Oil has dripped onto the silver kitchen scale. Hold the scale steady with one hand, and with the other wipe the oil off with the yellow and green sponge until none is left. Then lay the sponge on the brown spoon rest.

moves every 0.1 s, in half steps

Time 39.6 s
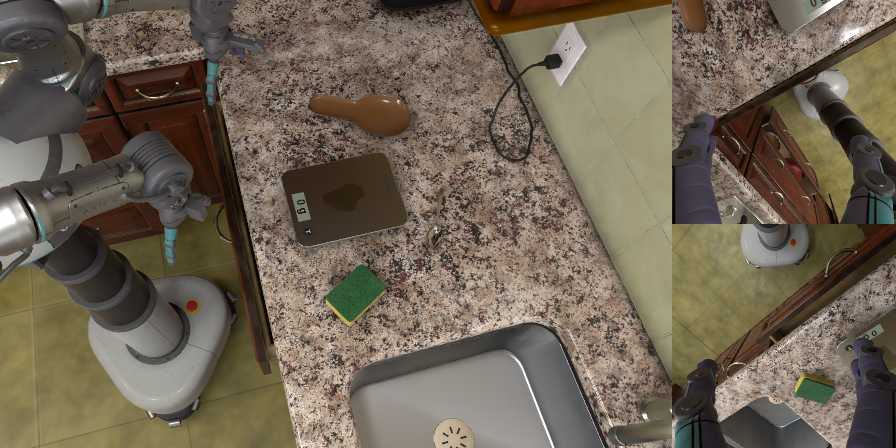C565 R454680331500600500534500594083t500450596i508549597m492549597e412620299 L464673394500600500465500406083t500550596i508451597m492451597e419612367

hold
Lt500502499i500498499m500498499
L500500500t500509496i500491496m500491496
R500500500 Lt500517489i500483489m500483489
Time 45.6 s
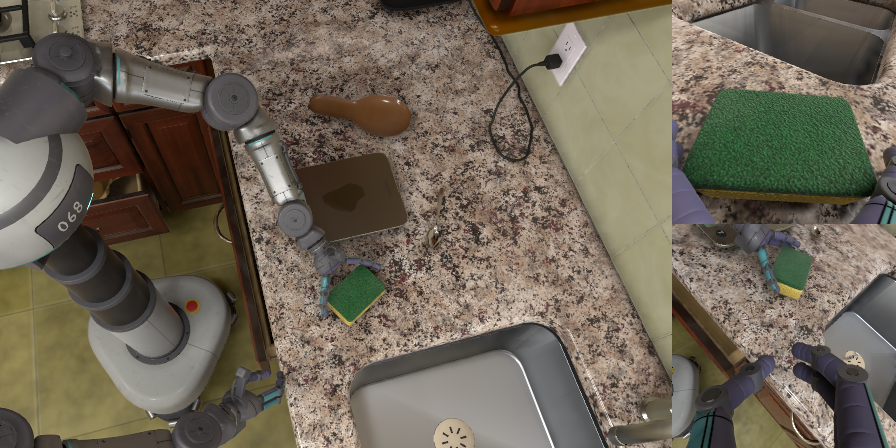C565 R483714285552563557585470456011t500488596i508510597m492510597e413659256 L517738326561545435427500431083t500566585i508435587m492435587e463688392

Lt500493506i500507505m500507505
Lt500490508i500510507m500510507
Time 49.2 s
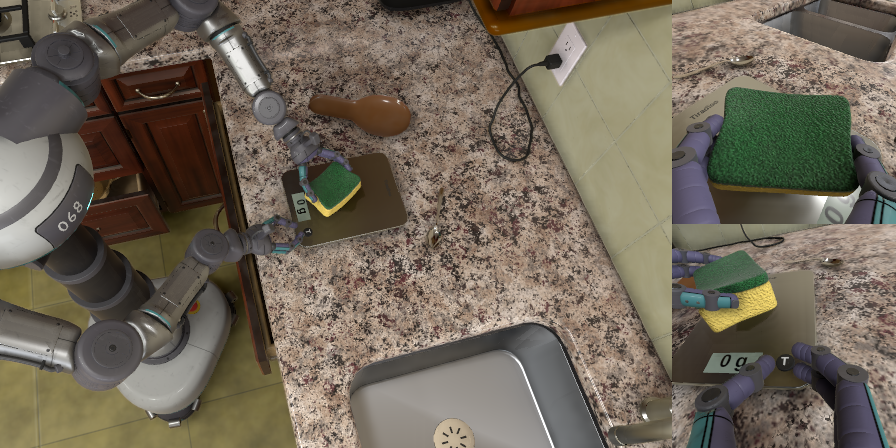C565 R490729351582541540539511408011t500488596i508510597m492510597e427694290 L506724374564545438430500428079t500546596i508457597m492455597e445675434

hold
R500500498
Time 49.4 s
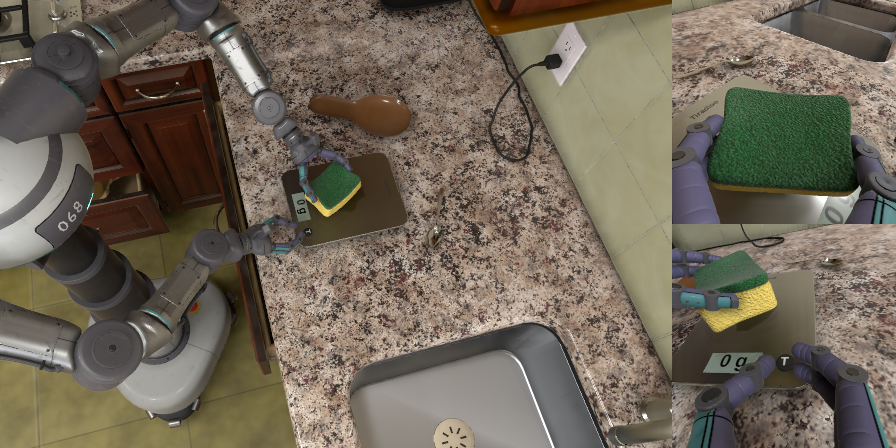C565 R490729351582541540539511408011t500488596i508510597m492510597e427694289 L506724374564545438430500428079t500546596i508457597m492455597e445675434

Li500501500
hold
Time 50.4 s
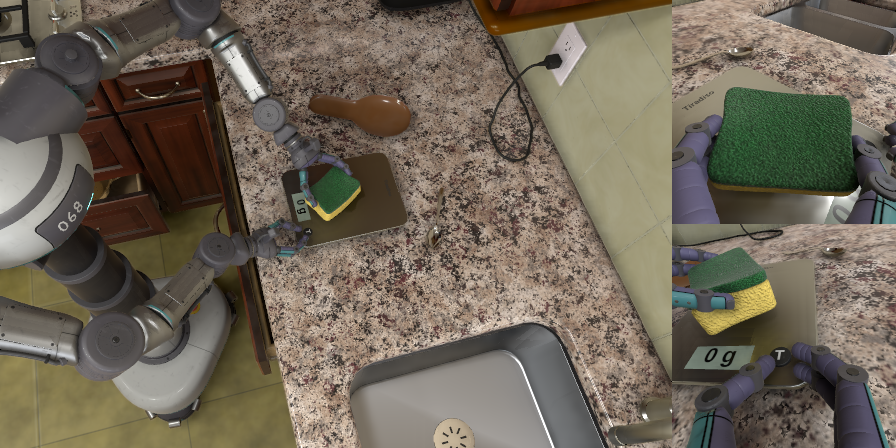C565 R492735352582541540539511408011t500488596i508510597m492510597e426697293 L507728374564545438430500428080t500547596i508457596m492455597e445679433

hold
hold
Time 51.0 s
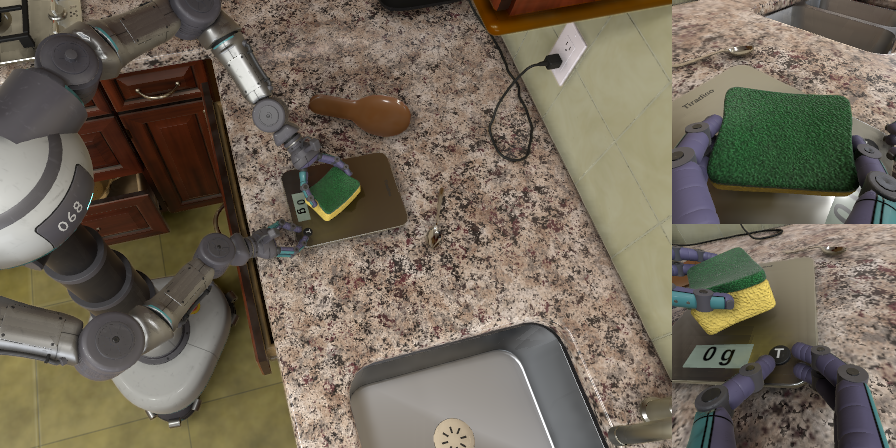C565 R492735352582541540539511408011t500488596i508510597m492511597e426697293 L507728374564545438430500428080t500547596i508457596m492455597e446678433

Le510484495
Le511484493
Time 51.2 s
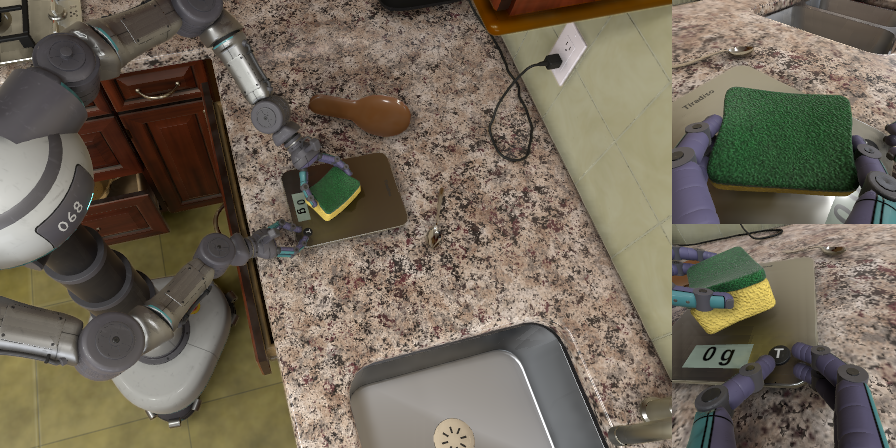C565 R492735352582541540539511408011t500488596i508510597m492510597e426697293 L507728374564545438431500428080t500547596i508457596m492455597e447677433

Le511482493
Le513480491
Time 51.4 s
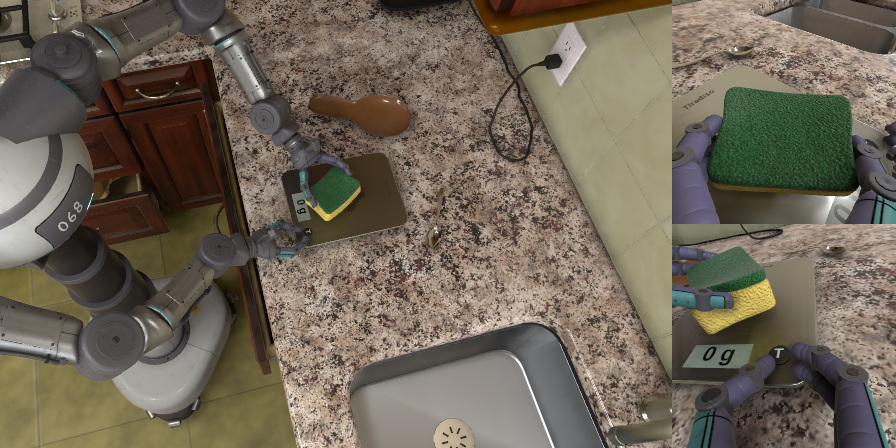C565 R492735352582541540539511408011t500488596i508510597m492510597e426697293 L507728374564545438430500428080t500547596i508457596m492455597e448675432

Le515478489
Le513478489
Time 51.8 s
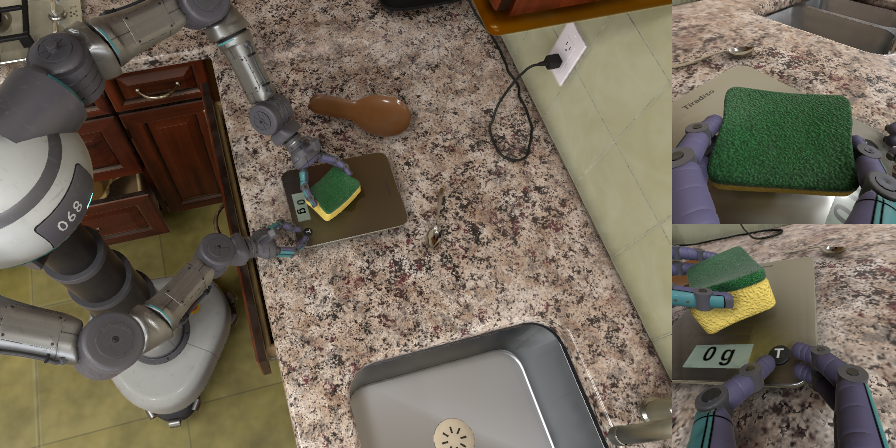C565 R492735352582541540539511408011t500488596i508510597m492510597e426697293 L507728374564545438430500428080t500547596i508457596m492455597e451670429

L500504500e522476478
R500502500 L500518504e518494478
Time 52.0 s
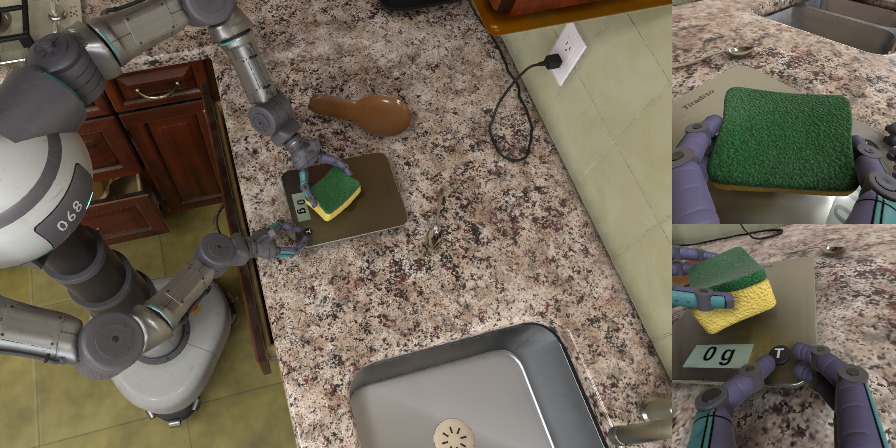C565 R492735352582541540539511408011t500488596i508510597m492510597e426697294 L507728374564545438430500428080t500547596i508457596m492455597e454667427

L505532508
Rm500501500 L521526516
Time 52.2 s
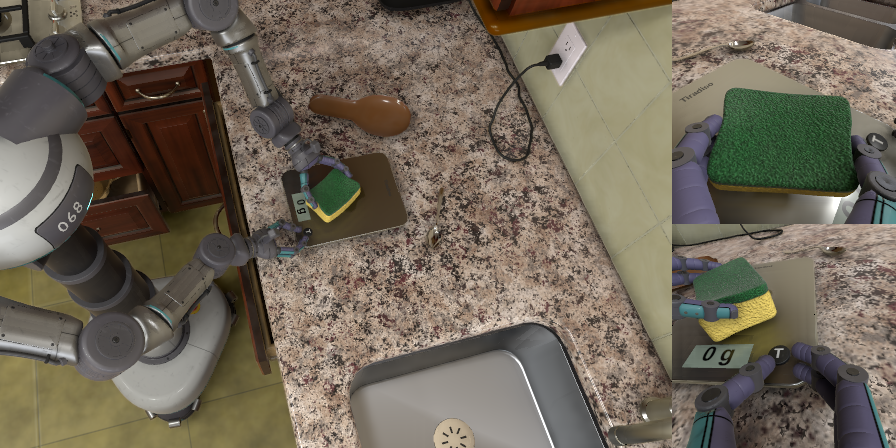C565 R492735352582540540539511408011t500488596i508510597m492510597e426697293 L507732375564545438430500428080t500547595i508457596m492455596e455668425

L538512523
L548504516
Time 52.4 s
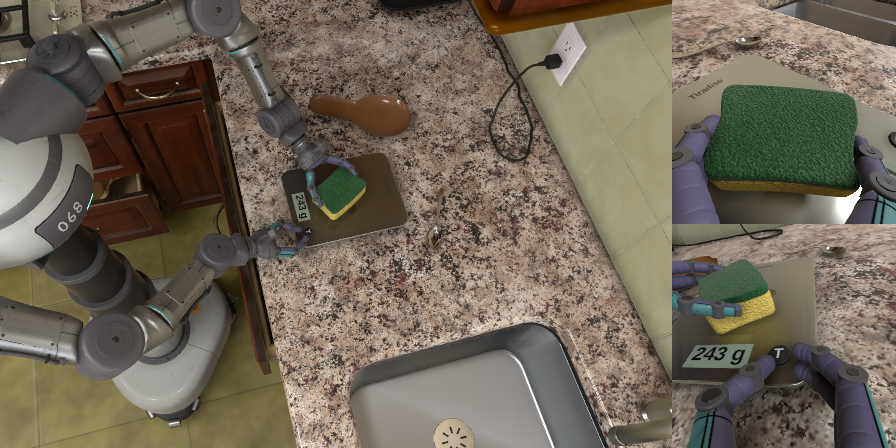C565 R492735352582540540539511408011t500488596i508510597m492510597e426697293 L511733377564545438430500428081t500548595i508456596m492455597e456670424

L550502502m500503500
L539502483
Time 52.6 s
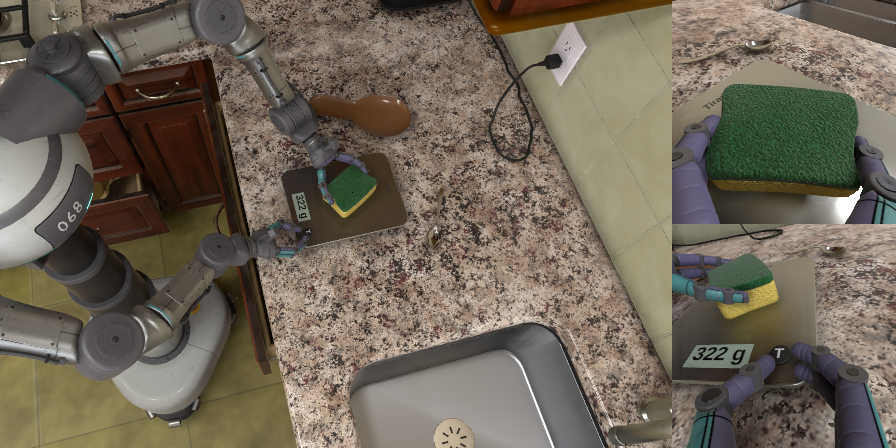C565 R492735352582540540539511408011t500488596i508510597m492511597e426697293 L516733378564545438430500428081t500548595i508456596m492455596e458670420

L521500470
R498502500 L495500466
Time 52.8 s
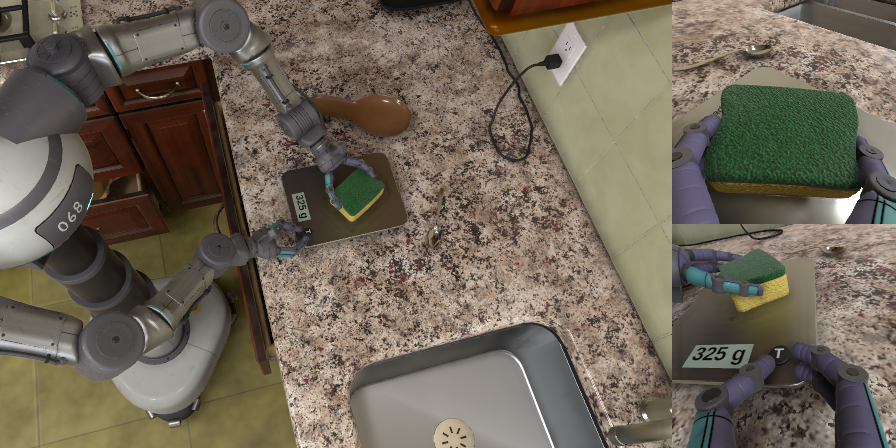C565 R492735352582540540539511408011t500488596i508510597m492511596e426697293 L519733375564545438430500428081t500547595i508456596m492454596e460671417

L473502468
L456502480
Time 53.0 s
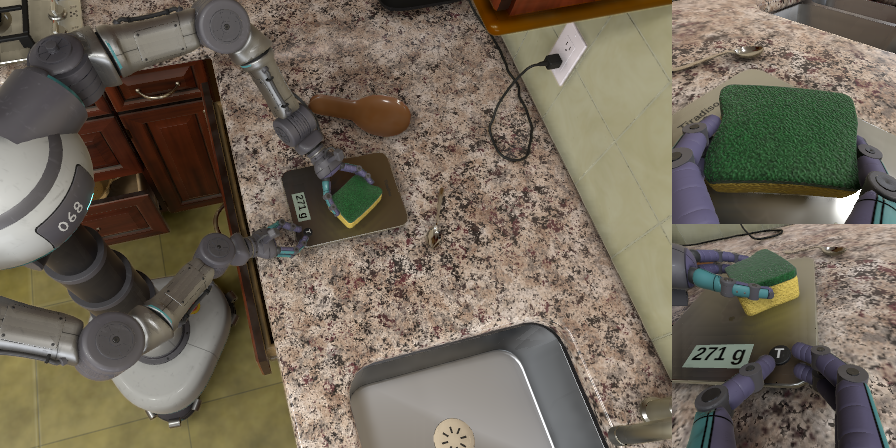C565 R492735352582540540539511408011t500488596i508510597m492511596e426697293 L517733372564545438430500428081t500547595i508455596m492454595e460671417

L449500492
R500502500 L455500508
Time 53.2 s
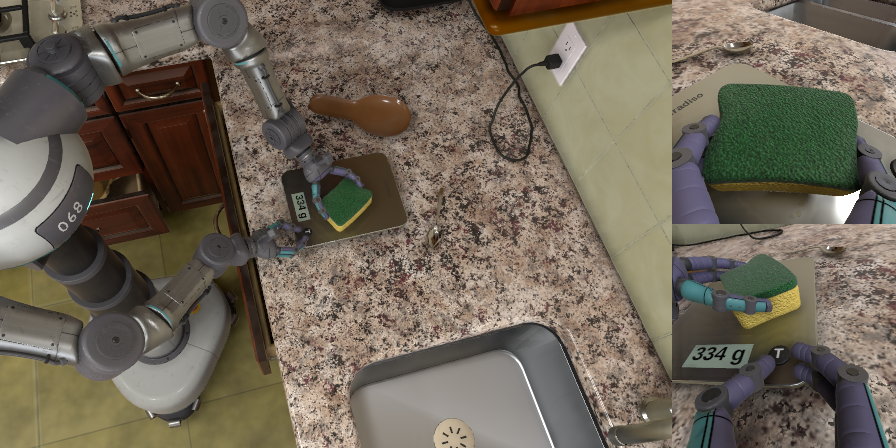C565 R492735352582540540539511408011t500488596i508510597m492510596e426697293 L511733370564545438430500428081t500547595i508455596m492454595e459670420

Rm500501501 L468500521
L493500531
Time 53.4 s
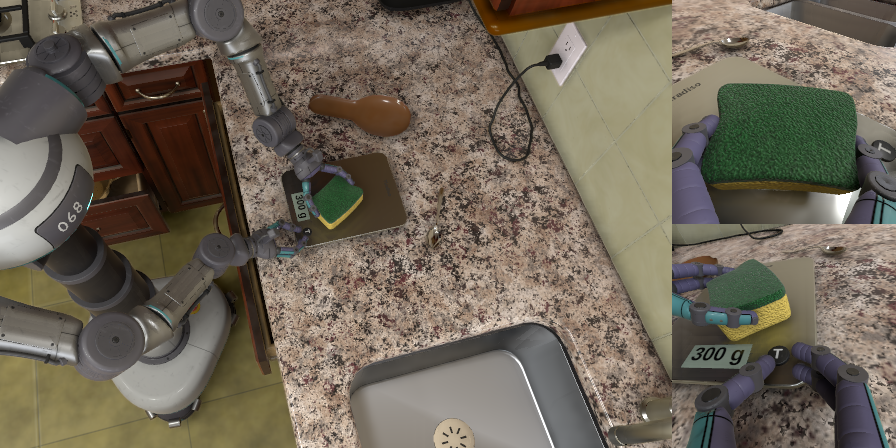C565 R492735352582540540539511408010t500488596i508510597m492510596e426697293 L507733372564545438430500428081t500547595i508455596m492454595e457669423

L515502535
L534502527
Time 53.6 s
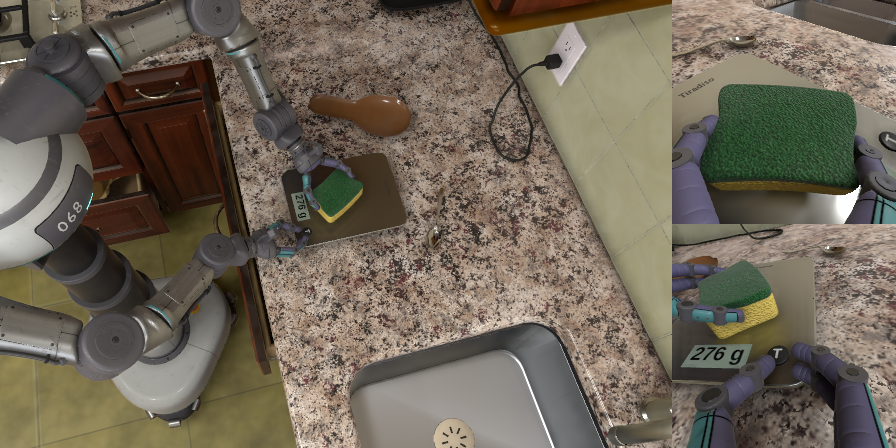C565 R492735352582540540539511408010t500488596i508510597m492509596e426697293 L509734376564545438430500428081t500547595i508455596m492454596e456670424

Rm500503501 L548500516
L550500500
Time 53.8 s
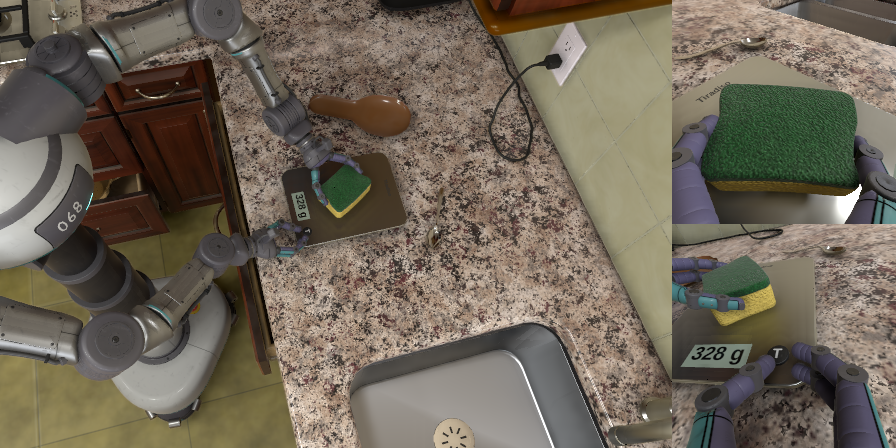C565 R492735352582540540539511408010t500488596i508510597m492509596e426697293 L514733378564545438430500428081t500547595i508455596m492455596e457670422

L541500484
Rm500503502 L520500472
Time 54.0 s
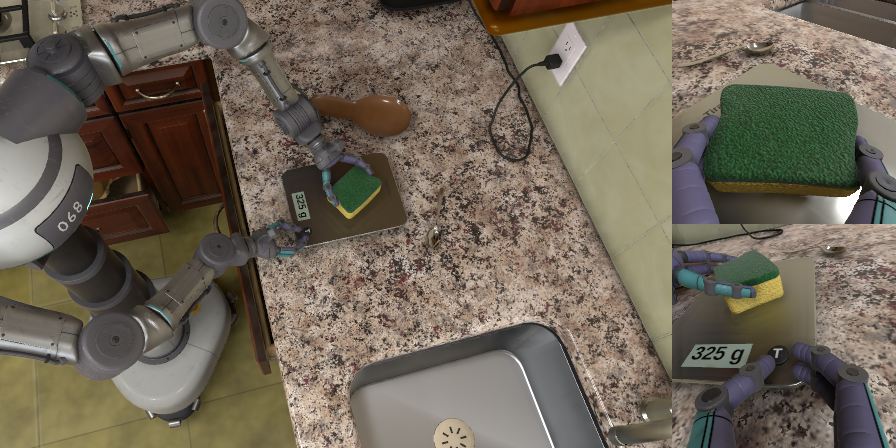C565 R492735352582540540539511408010t500488596i508510597m492509596e426697293 L518733377564546438430500428081t500547595i508455596m492454595e459671419

L497500466
Rm500504502 L473500468e495502508
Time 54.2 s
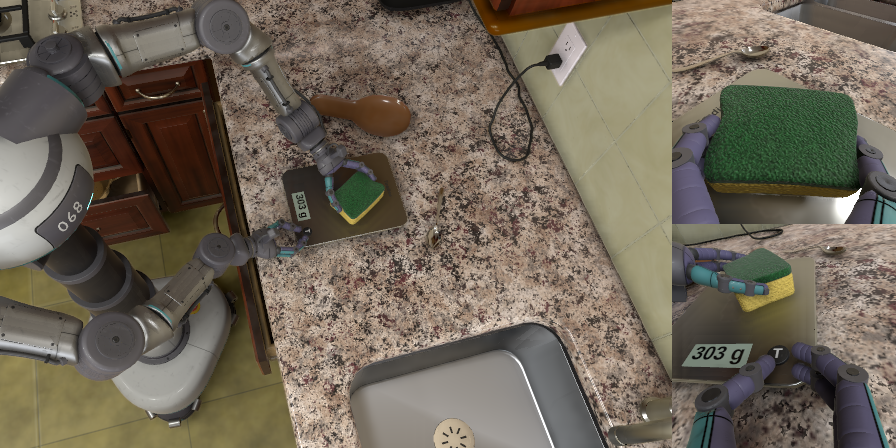C565 R492735352582540540539511408010t500488596i508510597m492509596e426697293 L519733374564545438430500428081t500547595i508455596m492454595e460671417

L456502476e488500521
L451502492
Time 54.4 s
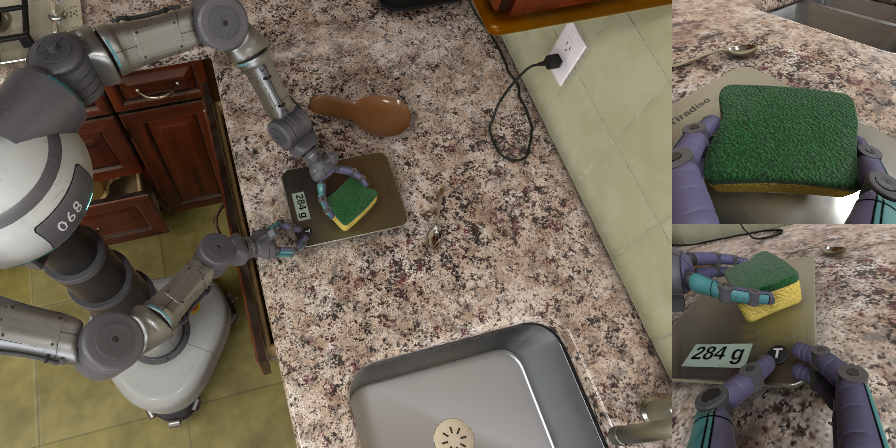C565 R492735352582540540539511408010t500488596i508510597m492509597e426697293 L513734370564545438431500428081t500547595i508455596m492454595e459671419

L454500506
Rm500505501 L470500521
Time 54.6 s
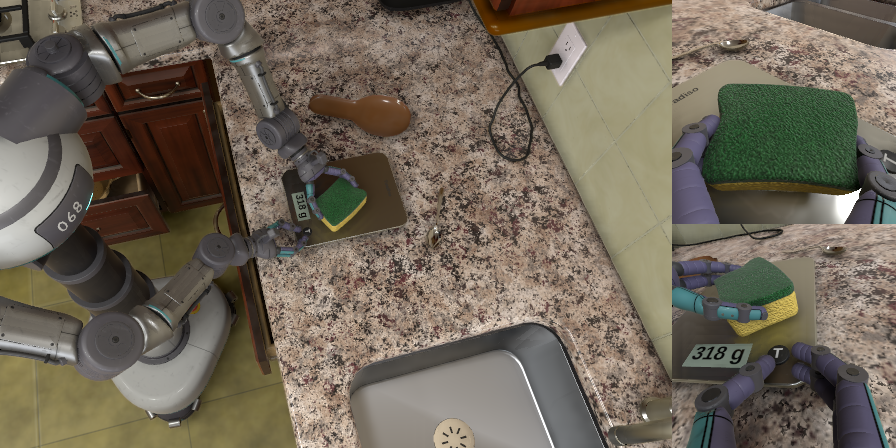C565 R492735352582540540539511408010t500488596i508510597m492509597e426697293 L508733371564545438430500428081t500547595i508455596m492454595e457670422

L489498533
L507478538
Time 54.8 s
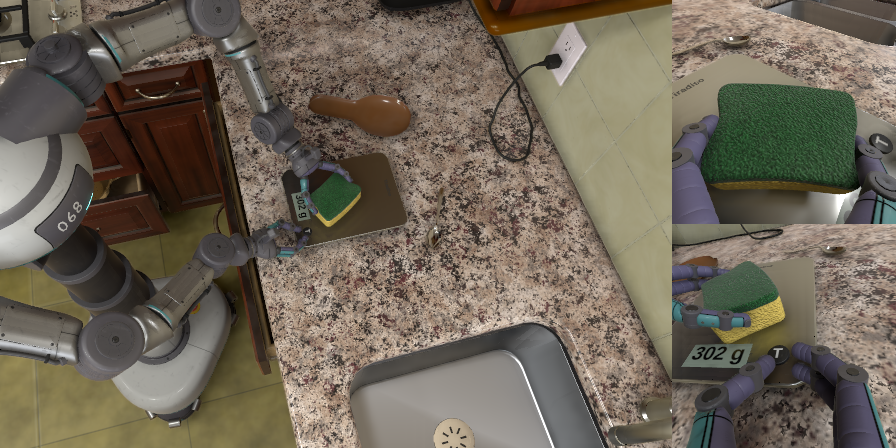C565 R492735352582540540539511408010t500488596i508510597m492510597e426697293 L507733374564545438430500428081t500547595i508455596m492454595e455670425

L517458539
Rm500505502 L521452538500490500500
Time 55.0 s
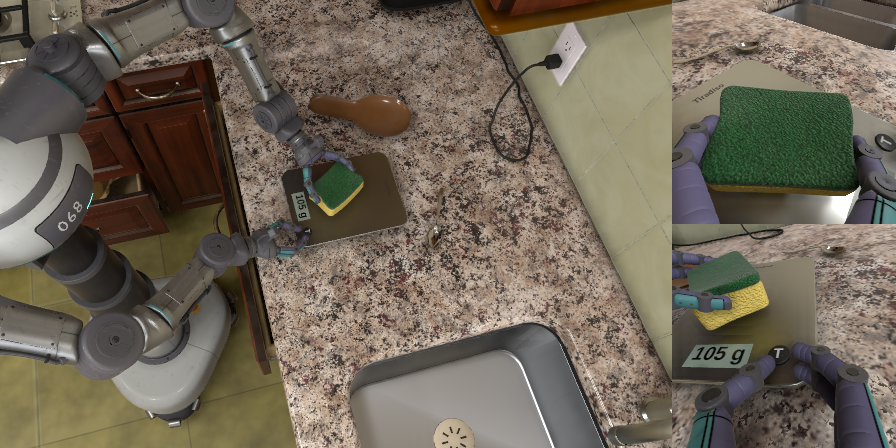C565 R492735352582540540539511408010t500488596i508510597m492510596e426697293 L508730377564546438430500428081t500547595i508456596m492454595e452668428

L524458540500480500500
L521472534498472500500
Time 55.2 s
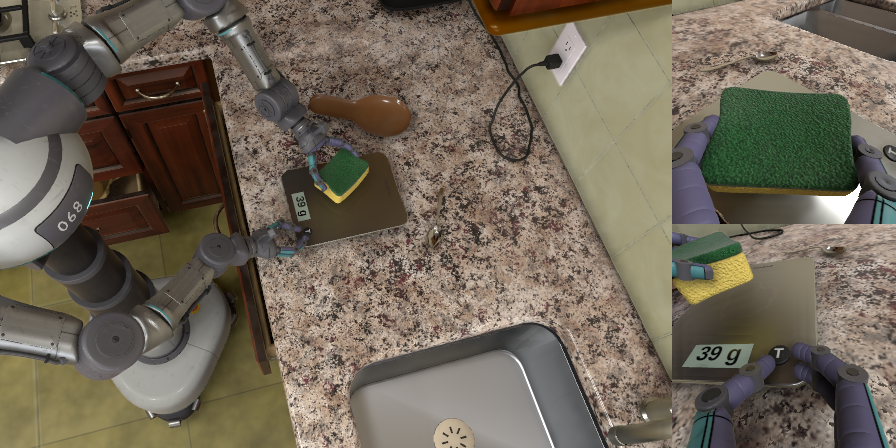C565 R492735352582540540539511408011t500488596i508510597m492510597e426697293 L511724383568546443436500423080t500547595i508456596m492454595e450666431

L519484528498466500500
L516494527500464500500
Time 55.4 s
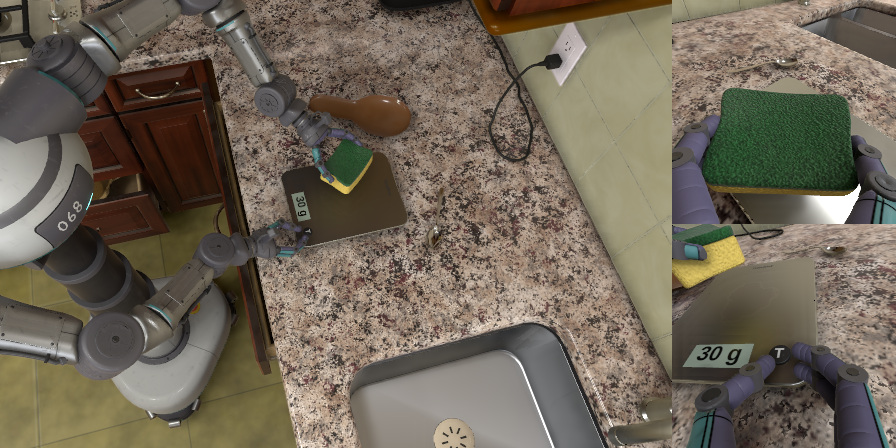C565 R492735352582540540539511408011t500488596i508510597m492511597e426697293 L513722386575545452446499416080t500547595i508456596m492454595e450664431

L514500525502462500500
L514500523502462500500
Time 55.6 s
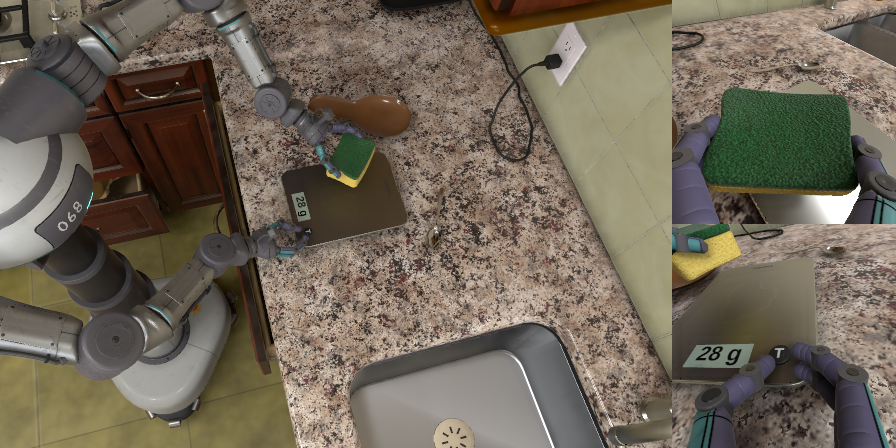C565 R492735352582540540539511408011t500488596i508510597m492511597e426697293 L515722388580545460455499411080t500547595i508456596m492454595e451662429

L514500523500462500500
L514500523500462500500
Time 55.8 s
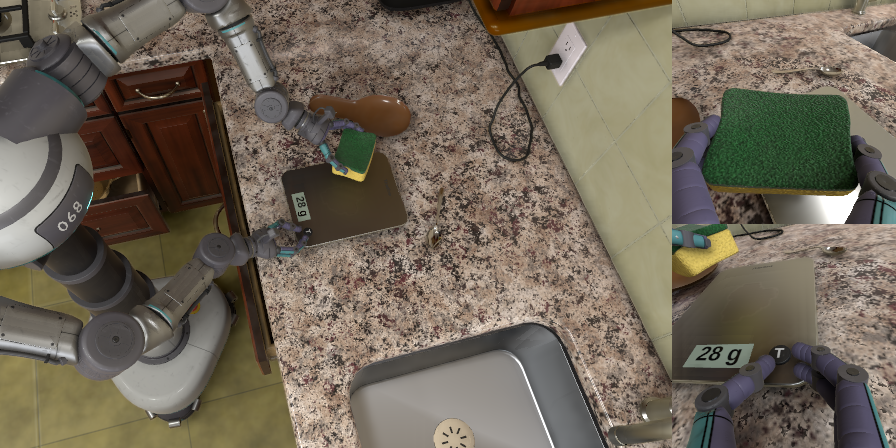C565 R492735352582540540539511408011t500488596i508510597m492511597e426697293 L516722391585545472468500405080t500547596i508456596m492454595e453660426

L514500523500464500500
L516500523500464500500
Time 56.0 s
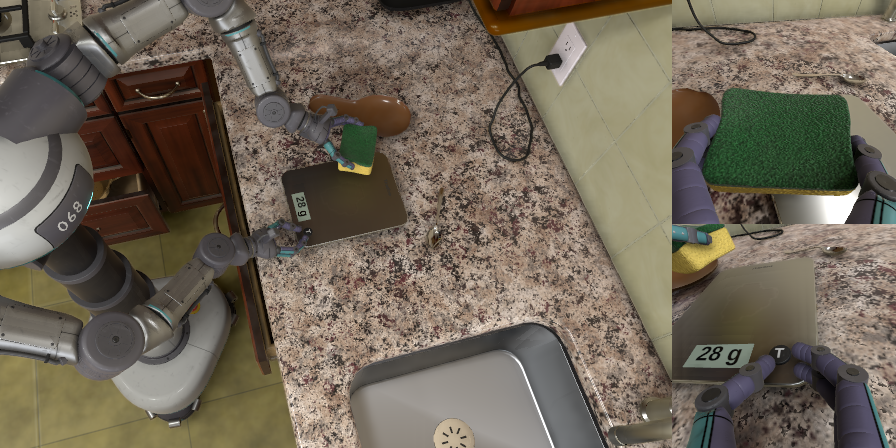C565 R492735352582540540539511408011t500488596i508510597m492511597e426697293 L518722394588545484482500402080t500547596i508456596m492454595e455659424

L514500523500464500500
Rm500504501 L512500521500466500500
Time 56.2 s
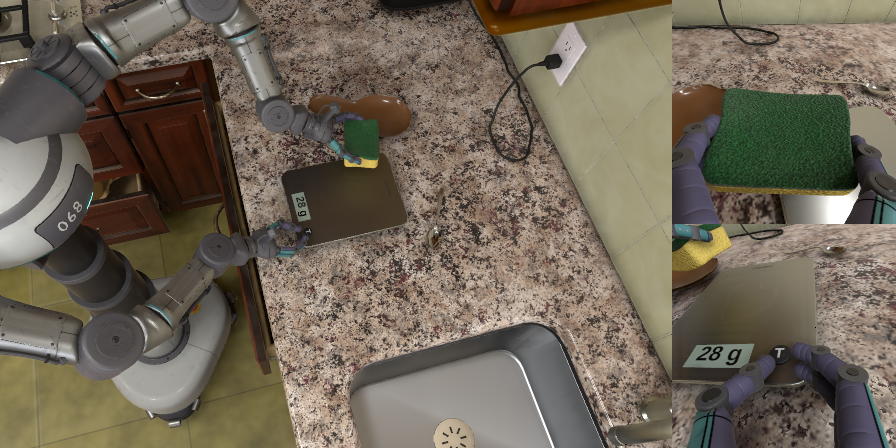C565 R492735352582540540539511408011t500488596i508510597m492511597e426697293 L520722397589545499499500400080t500547596i508456596m492454595e457659421

L512500517500470500500
L509500511500478500500
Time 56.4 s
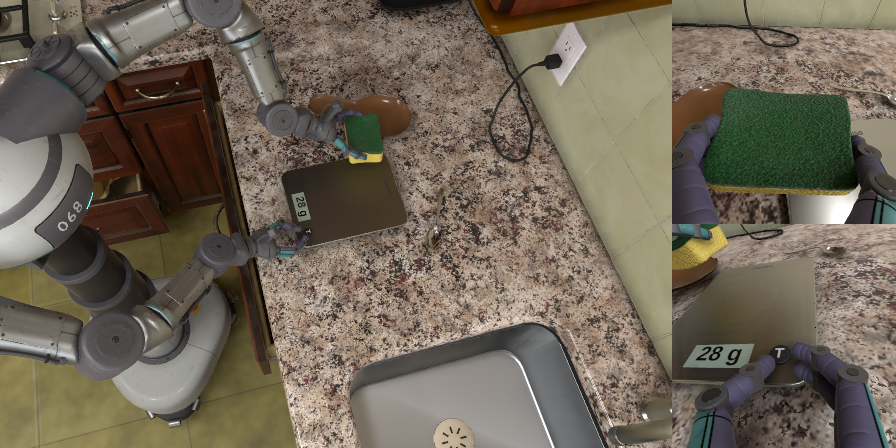C565 R492735352582540540539511408011t500488596i508510597m492511597e426697293 L521722399589545507508500400080t500547596i508456596m492454595e459659419

L507500507500486500500
hold
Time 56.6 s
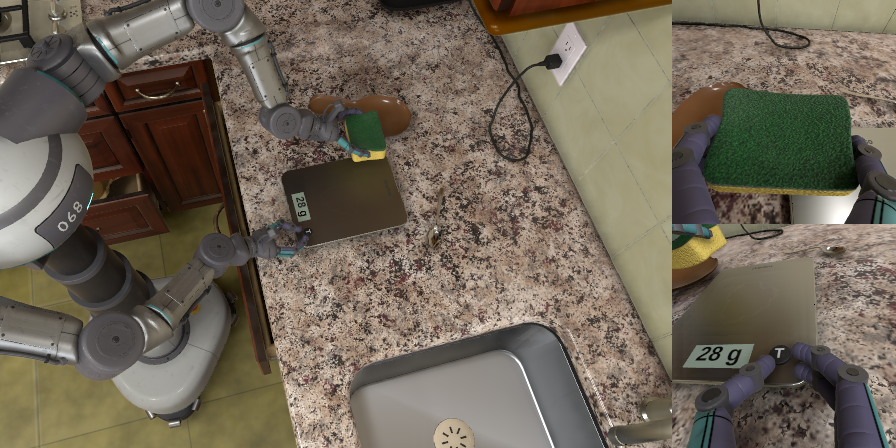C565 R492735352582540540539511408011t500488596i508510597m492511597e426697293 L521722400588545514515500401080t500547596i508456596m492454595e459659417

hold
hold
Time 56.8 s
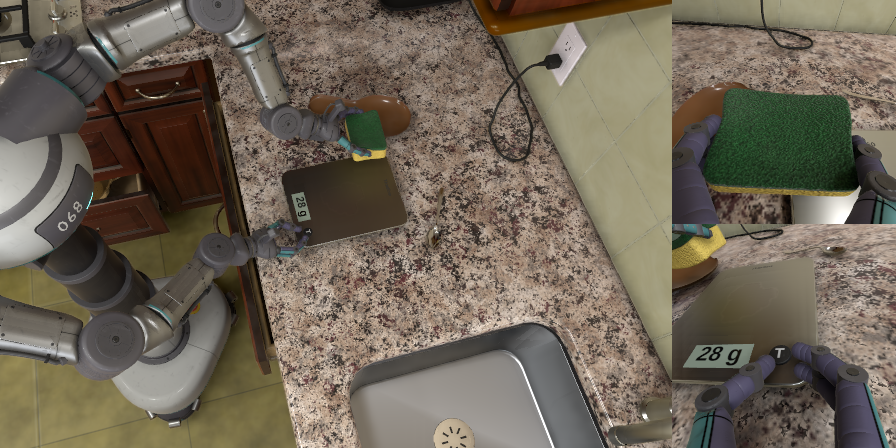C565 R492735352582540540539511408011t500488596i508510597m492511597e426697293 L522722401588545515517500401080t500547596i508456596m492454595e459659417

R500492500 L502498504500496500500
R498480498 L507500511500490500500
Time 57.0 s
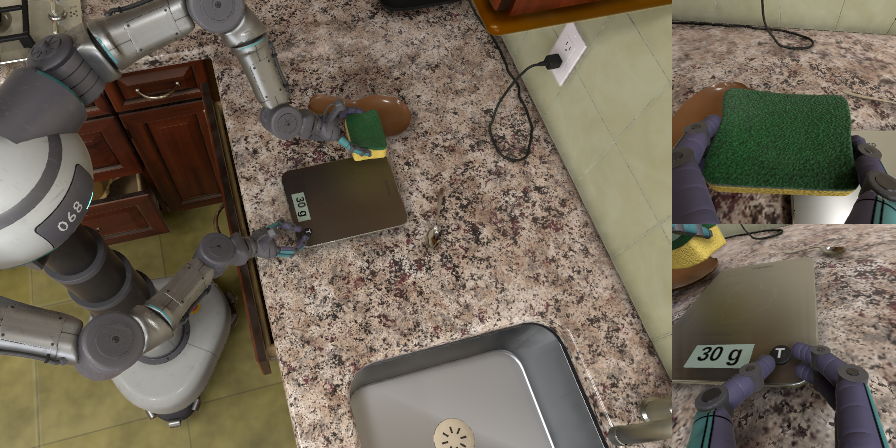C565 R492735352582541540539511408011t500488596i508510597m492511597e427697293 L522723401588545516517500402080t500547596i508456596m492454595e460659417

R487464493m500500499 L514500521500482500500
R471456486m500497499 L519502528500474500500
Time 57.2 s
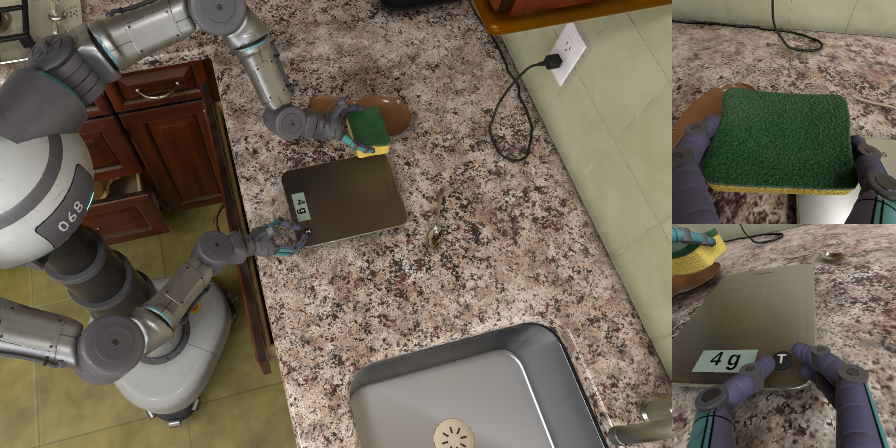C565 R492732352582541540539511408012t500488596i508510597m492514598e427695291 L523723403587545520522500402080t500547596i508456596m492454595e460659416

R452460478 L521502536500468500500
R437468471 L524502540500466500500
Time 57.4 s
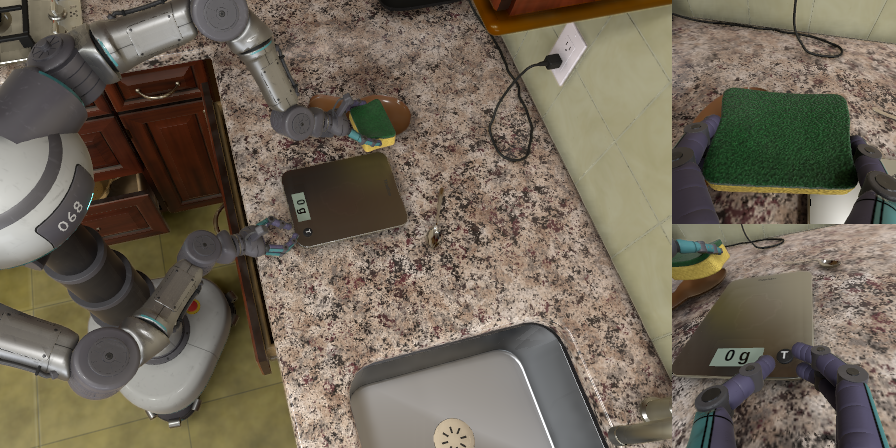C565 R486726349582541540539511408011t500488596i508510597m492512597e427692285 L526723408583545532536500407080t500547596i508456596m492454595e461660414

R433472470 L526502540500464500500
R439474471m500499500 L526506540500466500500
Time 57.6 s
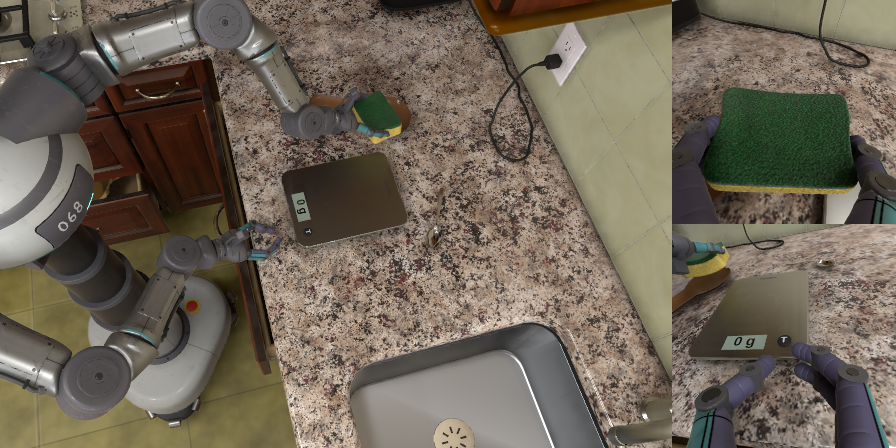C565 R481724347582541540539511408011t500488596i508510597m492511597e425691278 L528723411580545540545500411080t500547596i508456596m492454595e463662411

R456480478 L523516534500470500500
R471488488 L519526528500474500500
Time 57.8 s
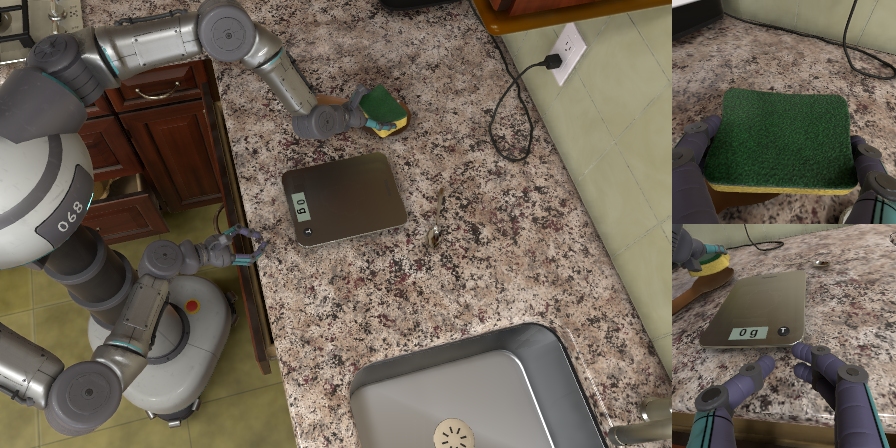C565 R474721343582541540539511408011t500488596i508510597m492511597e423690274 L531725416572545552558500419080t500547596i508456596m492454595e464665408

R486496495 L510530517500484500500
L503532508500494500500
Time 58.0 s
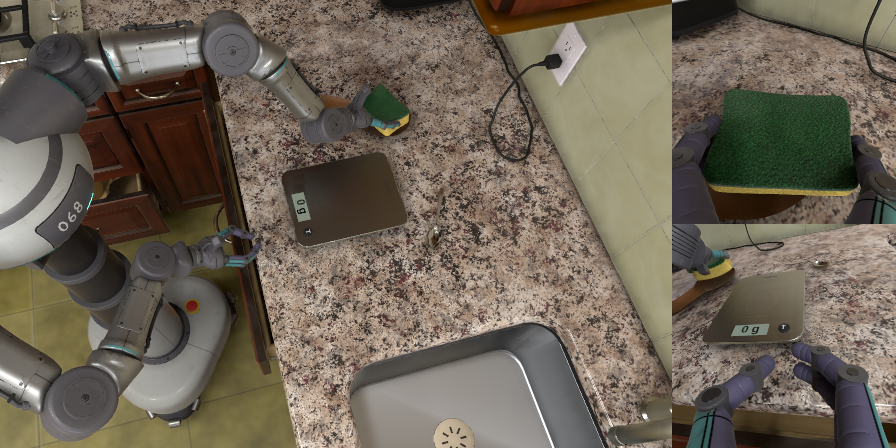C565 R472720342582541540539511408011t500488596i508510597m492511597e422690273 L532728419569545557564500423080t500547596i508456596m492454595e465669405

L500528502
L500522500
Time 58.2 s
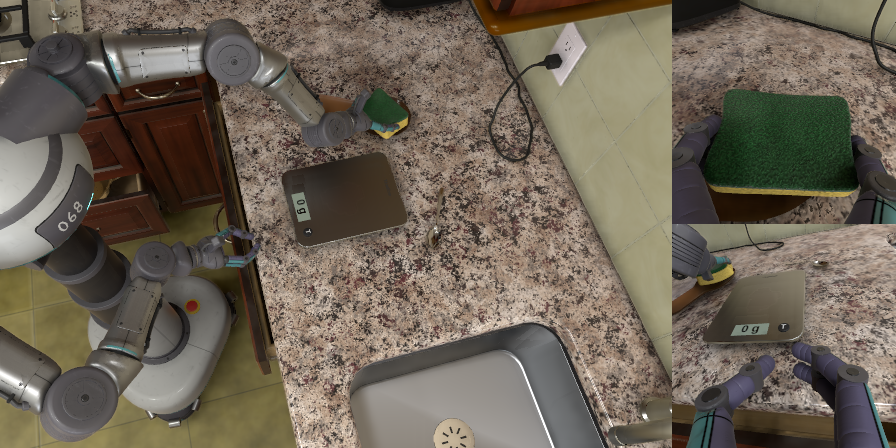C565 R472720342582541540539511408011t500488596i508510597m492510597e422690273 L532732419568545557564500423080t500547596i508456596m492454595e465672404

L500512500
hold
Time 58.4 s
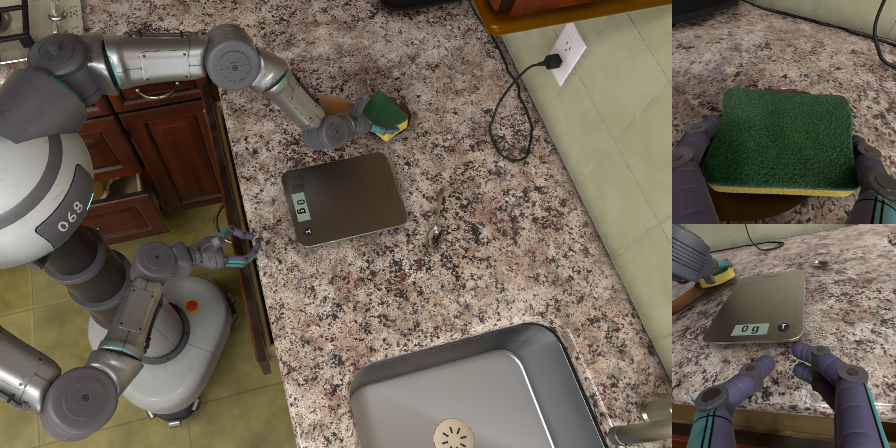C565 R472720342582541540539511408011t500488596i508510597m492510597e422690273 L532733419568545557564500423080t500547596i508456596m492454595e465674403

hold
Rt500498500i500502500m500502500
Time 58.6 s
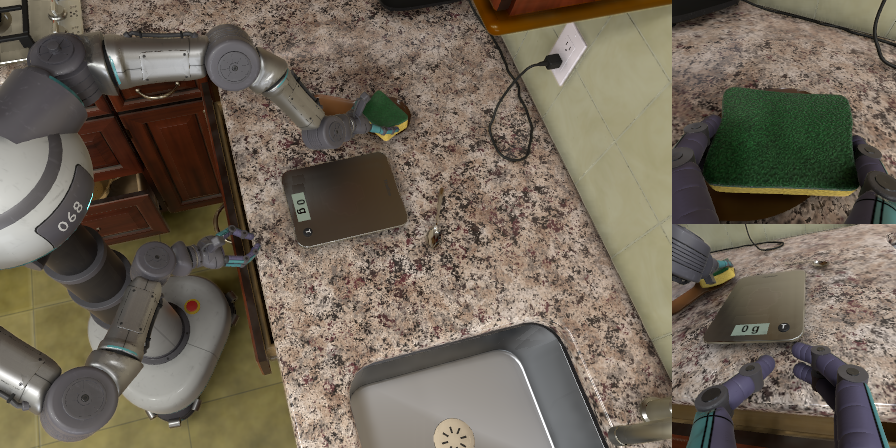C565 R472720342582541540539511408011t500488596i508510597m492510597e422690273 L532733419568545557564500423080t500547596i508456596m492454595e465674403

Rt500495500i500505500m500505500 Lt500502499i500496499m500497500
Rt500492500i500509500m500509500 Lt500513494i500485494m500487495
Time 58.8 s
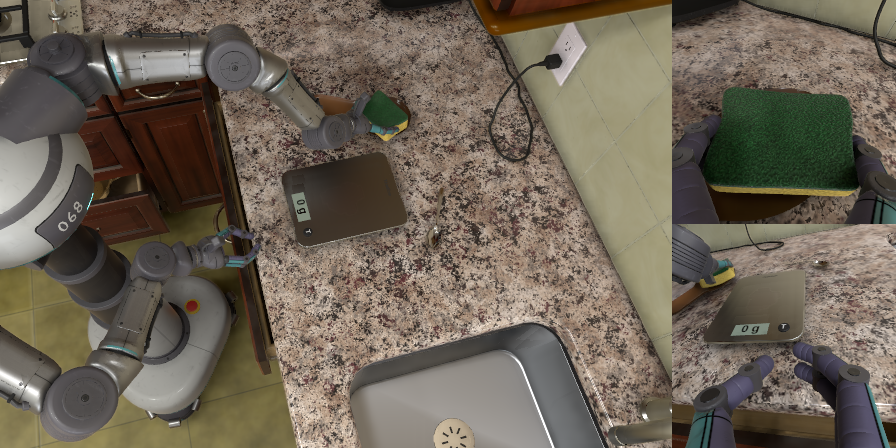C565 R472720342582541540539511408014t500487596i508512597m492512597e422690273 L532733419568545557564500423081t500547595i508456596m492453595e465674403

Rt500489500i500511500m500511500 Lt500519490i500479490m500481491
Rt500488500i500512500m500512500 Lt500518489i500481490m500482490
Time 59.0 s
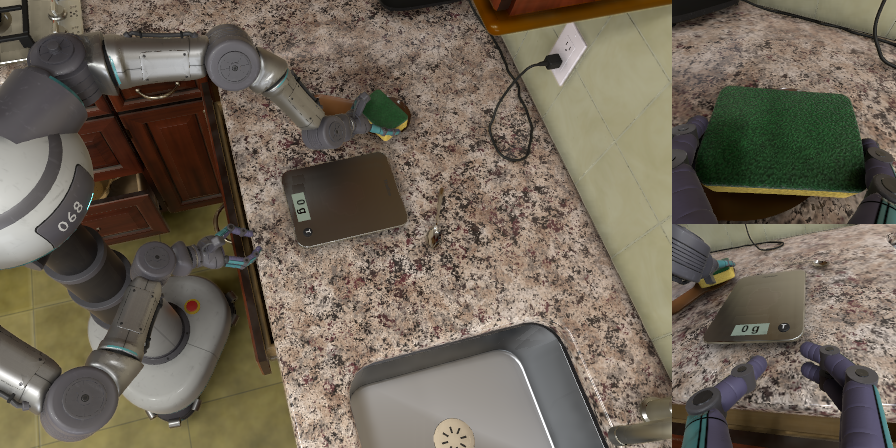C565 R472720342582541540539511408021t500483596i508516597m492516597e422690273 L532733419568545557564500423083t500553593i508449594m492447594e465674403

Rt500488500i500512500m500512500 Li500489493
Rt500488500i500513500m500513500 Lt500504497i500495497m500495497
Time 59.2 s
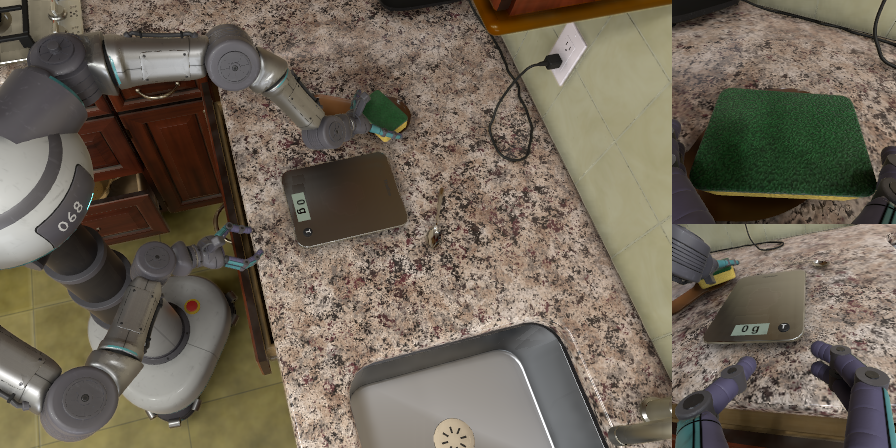C565 R472720342582541540539511408038t500474596i508524597m492524597e422690273 L532733419568545557564500423083t500566585i508435587m492434586e465674403

Rt500488500i500513500m500513500 Lm500500499
Rt500488500i500513500m500513500
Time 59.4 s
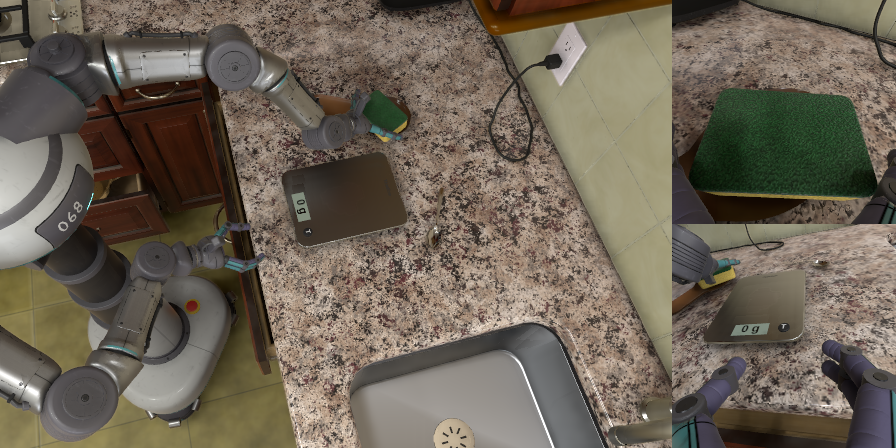C565 R472720342582541540539511408052t500468596i508532597m492531597e422690273 L532733419568545557564500423083t500567584i508433586m492432585e465674403

Rt500488500i500512500m500512500
Rt500488500i500512500m500512500
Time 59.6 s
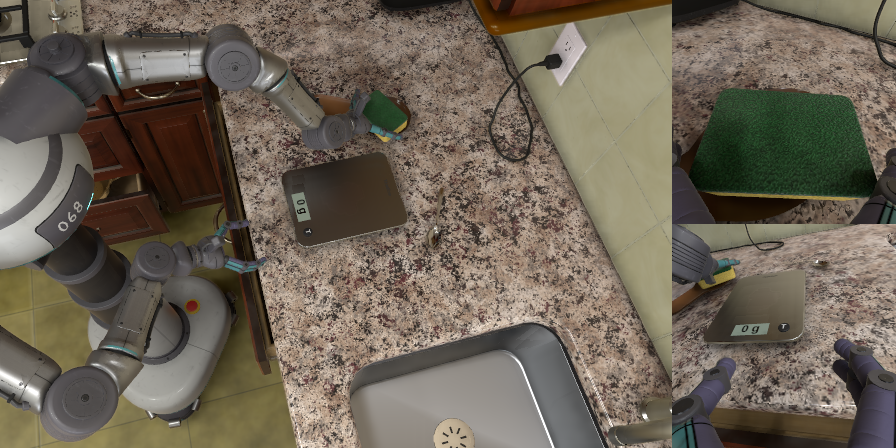C565 R472720342582541540539511408067t500461596i508539597m492539597e422690273 L532733419568545557564500423083t500567585i508433586m492435587e465674403

Rt500490500i500510500m500510500
Ri500507499m500507499
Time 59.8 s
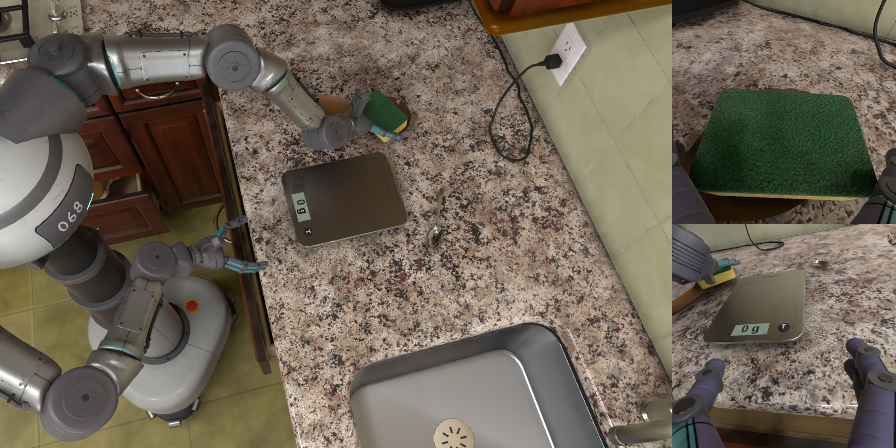C565 R472720342582541540539511408078t500455596i508545597m492545597e422690273 L532733419568545557564500423083t500567585i508433586m492436587e465674403

Rt500497500
hold
